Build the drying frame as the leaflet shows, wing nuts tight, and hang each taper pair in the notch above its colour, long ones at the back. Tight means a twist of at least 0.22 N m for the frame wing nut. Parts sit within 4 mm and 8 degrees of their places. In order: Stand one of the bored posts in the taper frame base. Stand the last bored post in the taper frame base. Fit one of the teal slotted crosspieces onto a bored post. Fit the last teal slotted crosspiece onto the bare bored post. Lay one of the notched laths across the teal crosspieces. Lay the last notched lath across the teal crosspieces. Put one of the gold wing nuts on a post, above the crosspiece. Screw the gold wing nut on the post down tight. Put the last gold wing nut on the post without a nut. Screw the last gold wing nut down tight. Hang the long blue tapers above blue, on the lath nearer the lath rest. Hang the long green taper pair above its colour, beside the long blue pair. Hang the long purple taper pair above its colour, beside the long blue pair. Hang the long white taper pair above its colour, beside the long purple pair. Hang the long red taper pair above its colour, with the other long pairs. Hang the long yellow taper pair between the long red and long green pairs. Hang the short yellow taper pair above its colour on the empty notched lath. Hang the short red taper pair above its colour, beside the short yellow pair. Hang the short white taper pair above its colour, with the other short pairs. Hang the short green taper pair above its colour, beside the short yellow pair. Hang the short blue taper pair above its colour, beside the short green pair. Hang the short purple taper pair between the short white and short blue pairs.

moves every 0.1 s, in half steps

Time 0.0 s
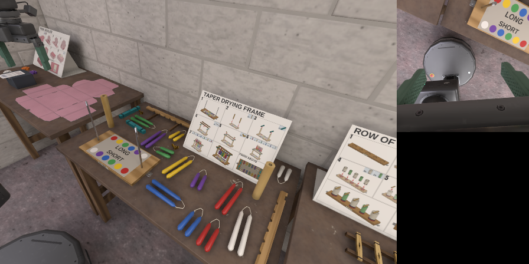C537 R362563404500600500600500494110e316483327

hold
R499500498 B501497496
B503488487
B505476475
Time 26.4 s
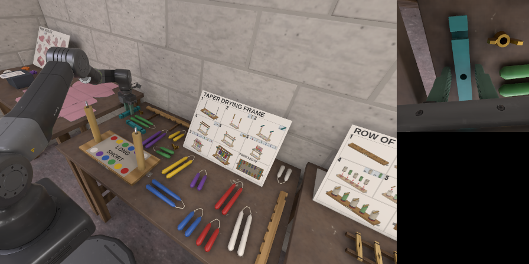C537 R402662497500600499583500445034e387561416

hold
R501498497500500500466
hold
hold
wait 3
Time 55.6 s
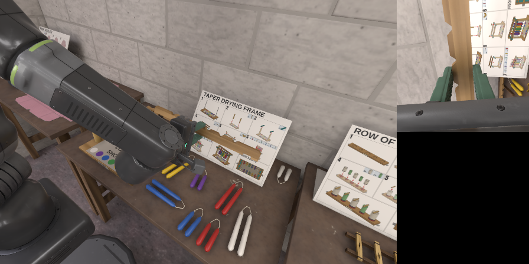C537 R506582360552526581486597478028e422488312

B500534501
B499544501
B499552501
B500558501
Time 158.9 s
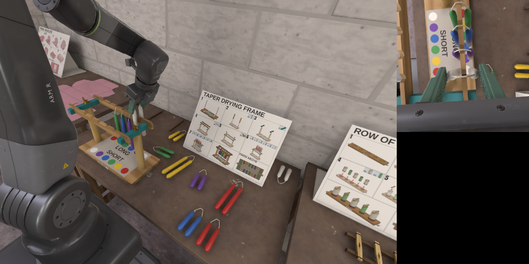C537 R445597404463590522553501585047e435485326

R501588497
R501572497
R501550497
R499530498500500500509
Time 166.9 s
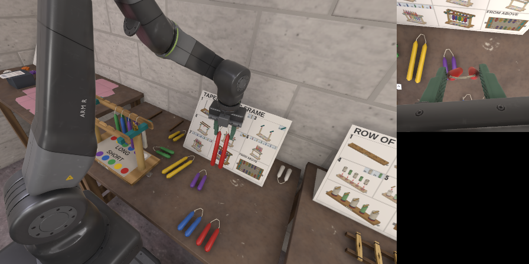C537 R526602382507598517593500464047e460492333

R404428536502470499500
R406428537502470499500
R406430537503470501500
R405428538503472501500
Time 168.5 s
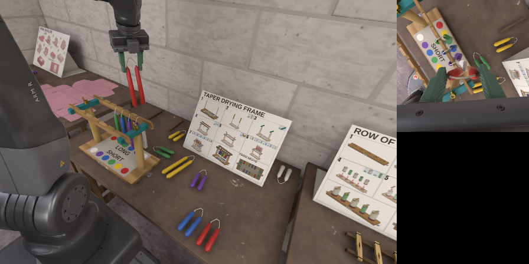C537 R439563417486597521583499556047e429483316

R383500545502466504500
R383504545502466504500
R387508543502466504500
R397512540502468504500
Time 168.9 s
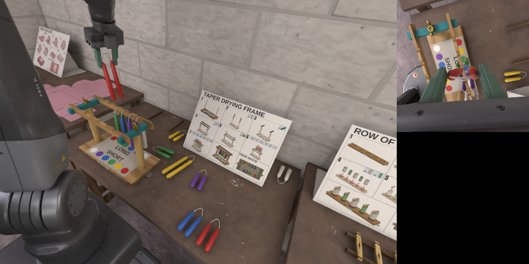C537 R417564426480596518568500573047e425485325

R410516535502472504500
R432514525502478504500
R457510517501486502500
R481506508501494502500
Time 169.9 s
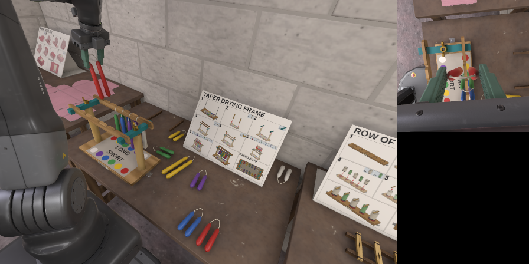C537 R400567432475596515554500584047e421487333

R505498497
hold
hold
hold
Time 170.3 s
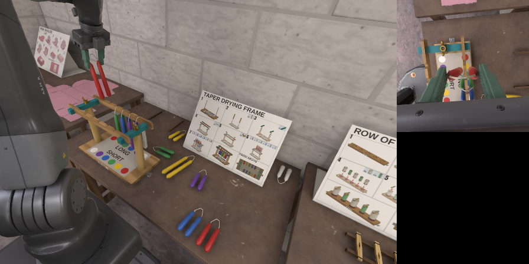C537 R401567432475596515554500584047e421487333

R501498497507500512500
R501500497512500523500
R504514495509500518500
R503536496504500507500
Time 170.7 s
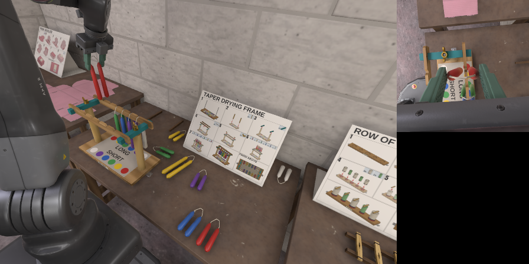C537 R401570432465591521554501584047e423487331

R500564500
R499584498
R501596497
R503600496
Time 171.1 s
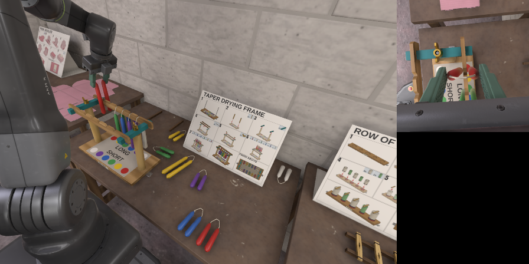C537 R401589432464591521554501584047e422489337

R501600497
R501596497
R501584497
R504568498
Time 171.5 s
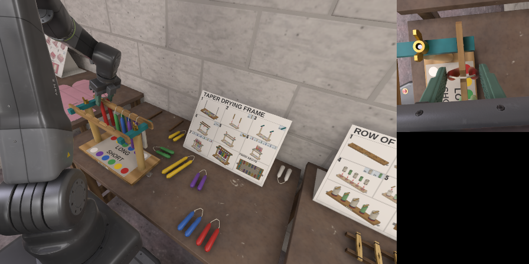C537 R401610432464591521554501584047e420493349

R503548496
R501528497500500500509
R501510497
R501502497
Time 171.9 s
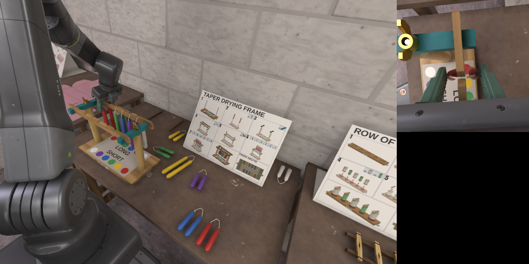C537 R401616432464591521554501584050e419496354

hold
hold
hold
hold
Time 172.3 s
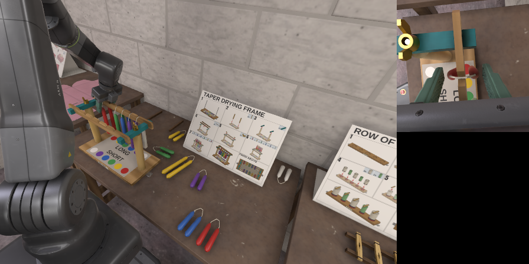C537 R401616432464591521554502584056e419496354

R501476497
R504450498
R510432497500504500500
R520426494498510496500
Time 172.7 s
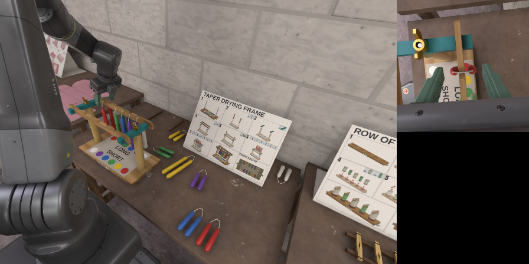C537 R402604432465591522556502583056e420493348

R548436488493524490500
R577456483488538486500
R597478477484548483500
R607492474479556482500
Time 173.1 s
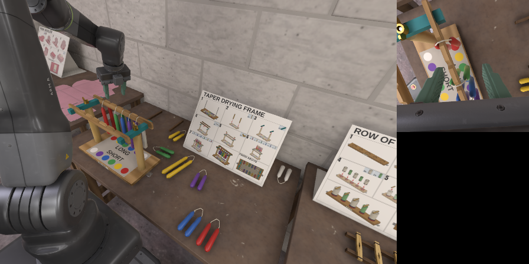C537 R420596428482596520578502562056e424489339

R615500472477560483500
R621502471474560485503
R623504468473560487500
R622508466472558490500
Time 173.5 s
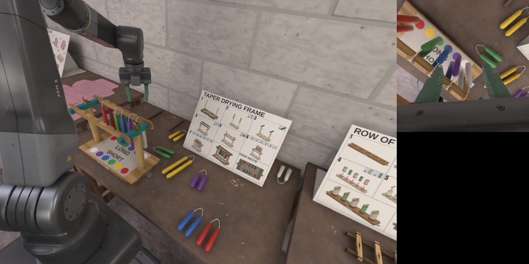C537 R443597422496600507597502526056e428490341

R614524466474552494500
R604542469476546497500
R594564472478544501500
R587580476479544502500
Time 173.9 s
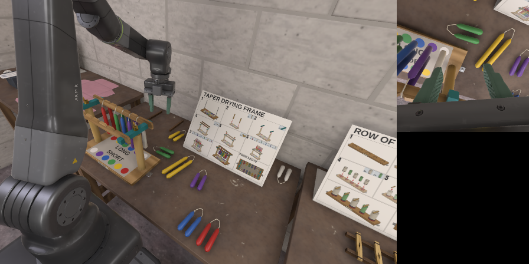C537 R468608415496599488599502485059e438495351

R584586475478544505500
R582584474479544507500
R582584474481544508500
R580584475481542508500
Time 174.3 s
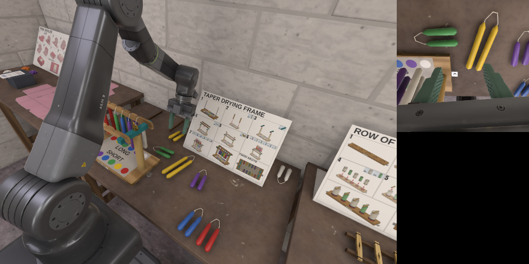C537 R486627410484595475588502452059e453507367

R578584476481542508500
R570582478482540509500
R549582481488528507500
R523580483493516504500
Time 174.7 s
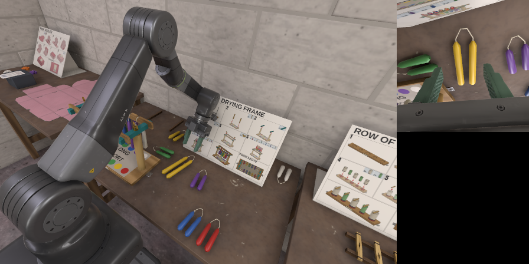C537 R500646406471591470573500431059e470524376

R504564486497508499500
R497546490
R495522496
R496506497
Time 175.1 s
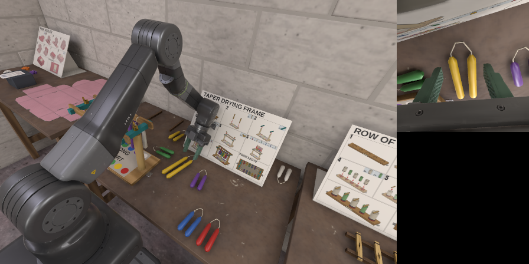C537 R499654404470591470571500430059e473530380

hold
hold
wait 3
R498498501
hold
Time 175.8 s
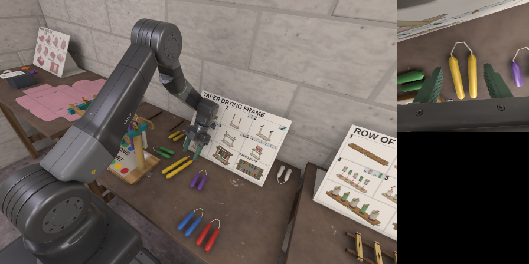C537 R499654404471591470571500430059e473530380

hold
hold
R494518494
R493534490500498500500
R493534492
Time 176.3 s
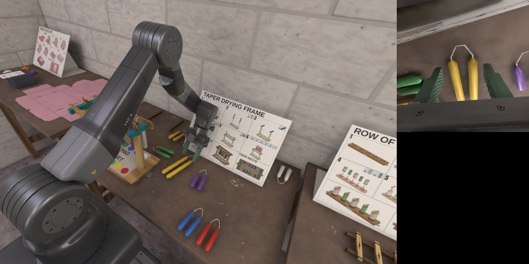C537 R498658403471591470572500430059e474532381

R495524496
R495512496
hold
hold
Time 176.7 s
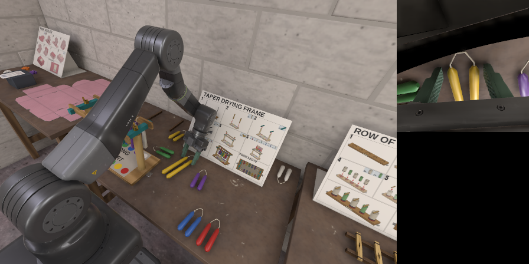C537 R498662403471591469572500430059e474534382

R500500500500500500486
hold
R499498498
hold
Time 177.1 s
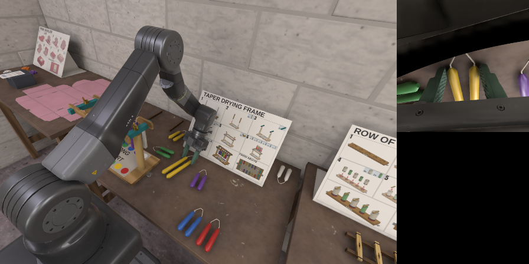C537 R498662403471591469572500430047e474534383

hold
hold
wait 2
R503484501510500493500
R505466504522500481500
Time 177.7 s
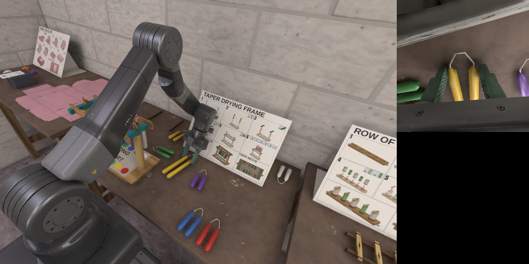C537 R498660403475593474572500430047e473532381

R506444506531500470500
R507432508537500464500
R509424509540500460500
R509420509537500464500
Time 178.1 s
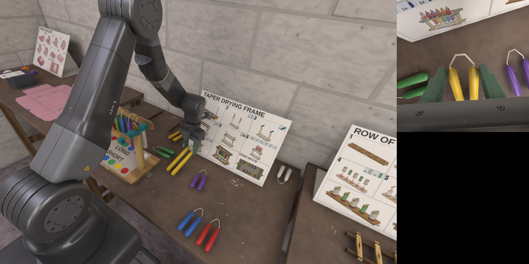C537 R500645405502600502572500430047e463512369

R506410506527500474500
R502400504513500486500
R492394502506494494500
R481390503502488499500
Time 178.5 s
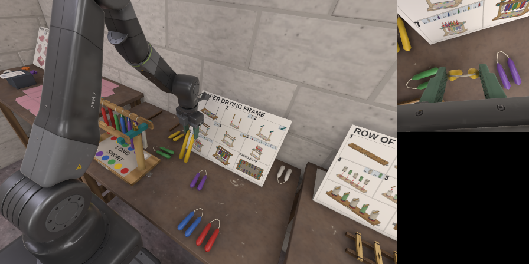C537 R500625406511599512573500432047e453498353

R469388505500484500500
R459388508500478500500
R456388510502476499500
R454388511502474499500
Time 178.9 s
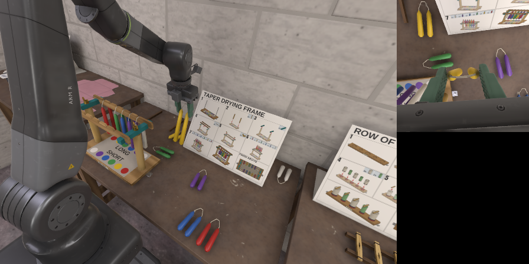C537 R491597409510598515584500446047e443489338

R455388509502474499500
R455390509500476500500
R456394510501476502500
R456402510503474501500
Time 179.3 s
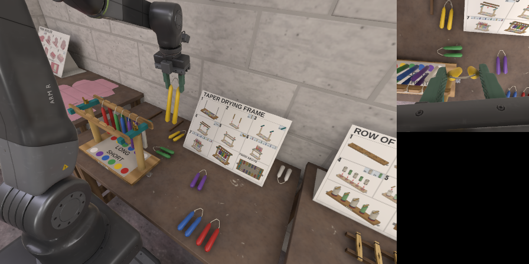C537 R481573411507598518593500463047e436485325

R451428510502468499500
R443456512502462499500
R424476518503456501500
R400484522504448500500
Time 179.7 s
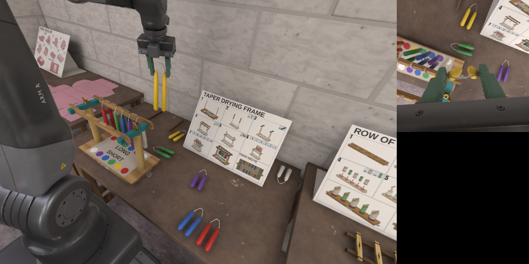C537 R466564415502598521600500493047e432484319

R390490523504442500500
R388494524505438502500
R392496522505436504500
R393498521505436504500
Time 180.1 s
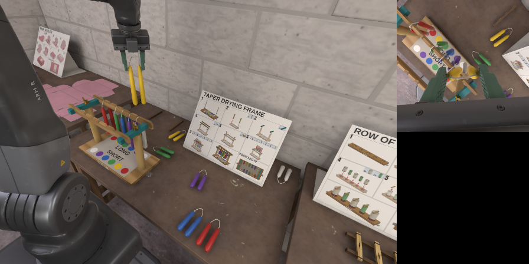C537 R441563420490597522592500540047e429484318

R390502523505438504500
R385506523505440504500
R395512520504446503500
R413516515502452504500
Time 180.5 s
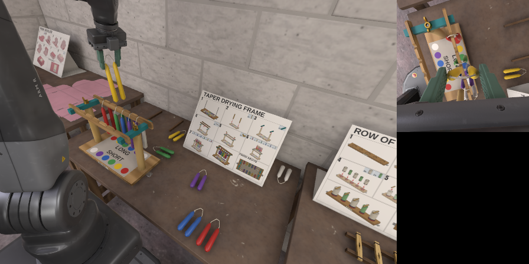C537 R420565424481596519569499572047e426485323

R438516511502464504500
R461512507502478504500
R481506503501490502500
hold
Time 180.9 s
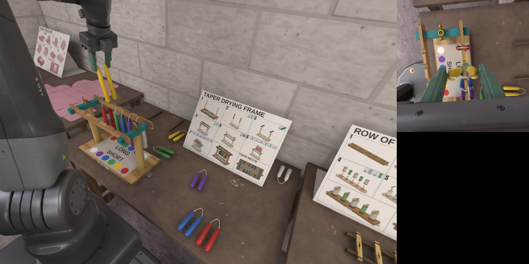C537 R410567427476596516554500584047e424486328

R501498497
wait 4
R504500498
hold
hold
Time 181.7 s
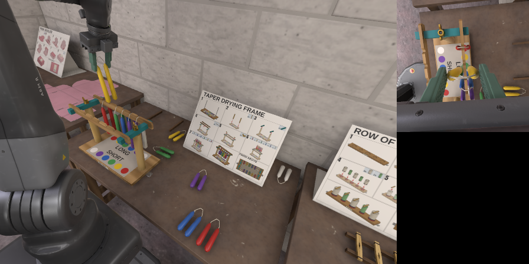C537 R410568426476596516554500584047e424486328

R501498497
hold
R501498497504500507500
R501496497511502517500
R501506497512502518500
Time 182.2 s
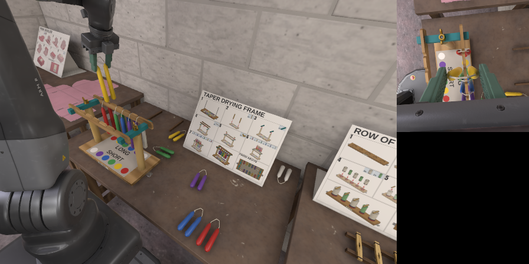C537 R410567426468593521555500584047e425485326

R501524497506502511500
R502552499
R502576499
R501590497
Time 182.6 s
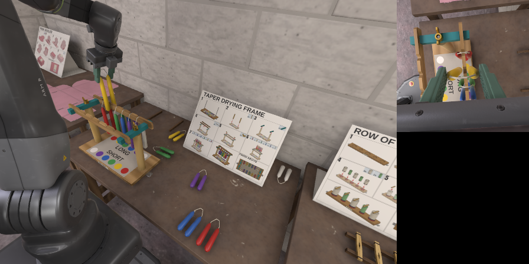C537 R410578426466591522555501583047e425486329

R501598497
R502600499
R502600499
R501590497
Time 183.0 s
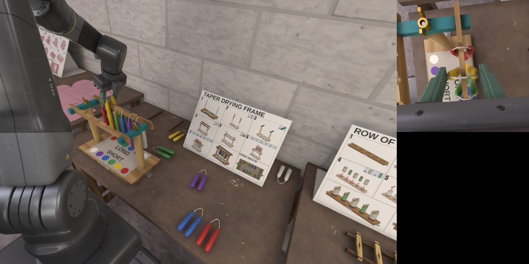C537 R410601426466591522555501583047e424490340

R501576497
R501556497
R501536497
R500520496503500501509
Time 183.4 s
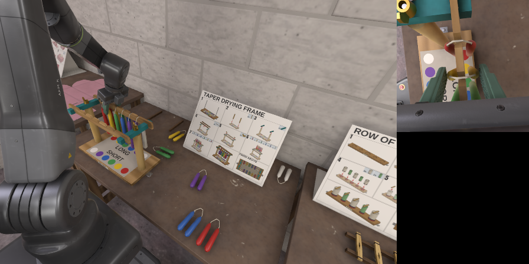C537 R410615427466591522555501583047e423493349

hold
R501498497500500500500
R502498499
hold
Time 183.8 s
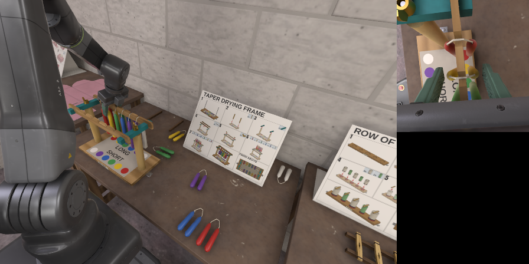C537 R410616426466591522555500583056e423494350

hold
hold
hold
R501476497
R502452499
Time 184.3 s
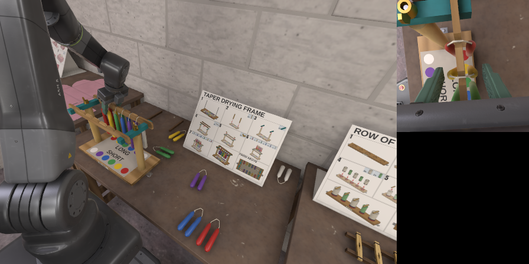C537 R410612426466591523555500583056e423493348

R506434499499502498500
R514430501496508497500
R536440512493522492500
R559458521488534486500
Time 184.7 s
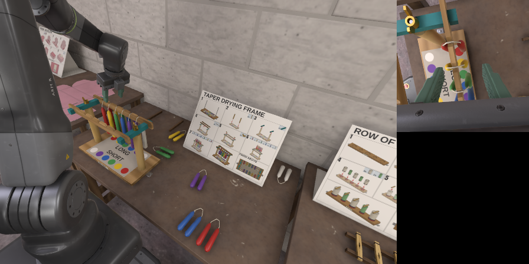C537 R414600428471593523562500578056e424489340

R572476525484546483500
R580492527479554482503
R588512528475556484500
R590532529475554486500
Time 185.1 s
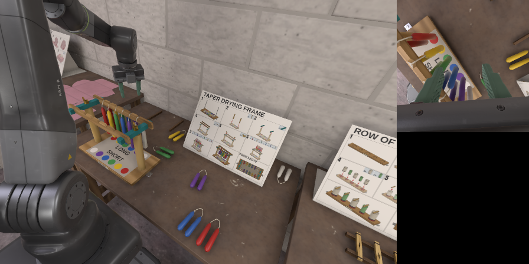C537 R434599435492599513590502544056e426492346

R590554529474552489500
R589570527474550494500
R587576526475550495500
R584574525475550495500
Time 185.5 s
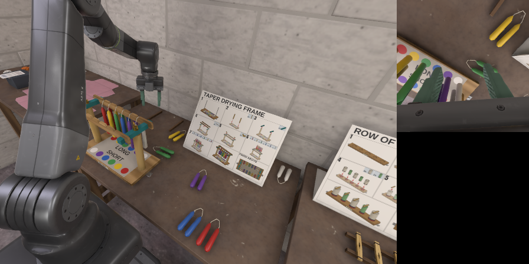C537 R453614441498600494600503506059e432504367

R584574525474550498500
R584574525474552503500
R582572526475552504500
R580570527474552507500
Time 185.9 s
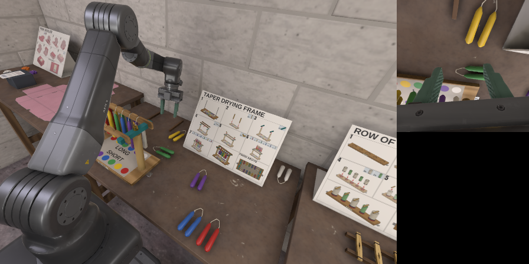C537 R472631447489596476594502466059e444524386

R576568527475552509500
R568568525478548510500
R548568517486534508500
R529570507493520504500
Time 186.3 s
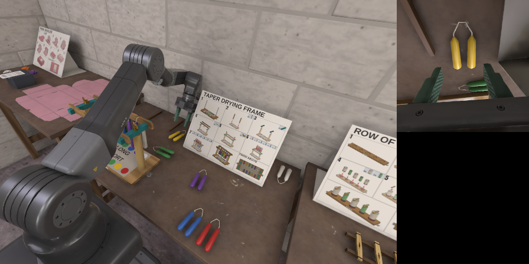C537 R485646452474591467579500439059e459549398

R513558502496508502500
R503544501
R499522498
hold
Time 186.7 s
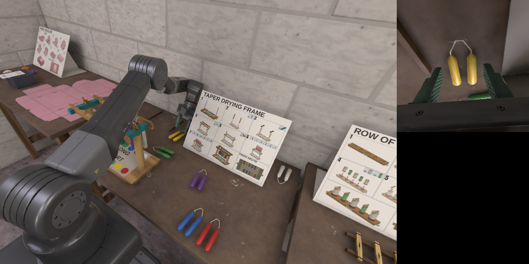C537 R486655453473590467578500437059e461558400

R499498498
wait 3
R499496498
hold
hold
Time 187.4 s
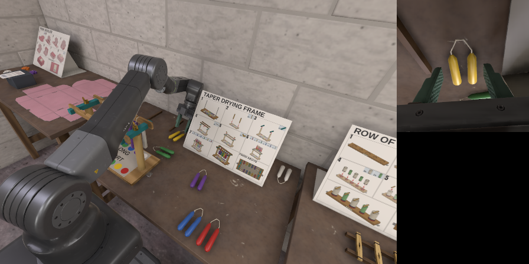C537 R486654453473591467578500437059e461557400

R499498498
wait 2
R499518498
R498536496
R499536498
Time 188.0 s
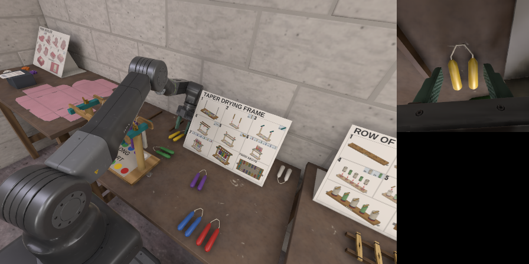C537 R485658453473590467578500437059e461560401

R499522498
R499510498
hold
R501500497
R501500497500502500486
